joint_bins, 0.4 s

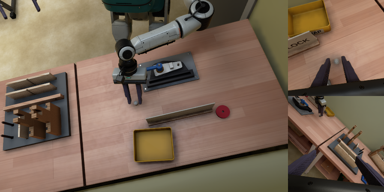R joints -11 53 74 128 -73 101 -41, 333 -396 236, 71 44 -54, 69 -60 42, 128. L joints 86 28 -84 86 -117 83 65, 617 139 38, 42 5 -90, 11 -99 0, 37. Torso joints 248. Base. Camera 867 347 867, -31 -19 -93, -17 97 -14

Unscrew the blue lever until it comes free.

128 128 128 128 128 128 128 255 140 150 138 179 140 158 156 0 128 128 128 128
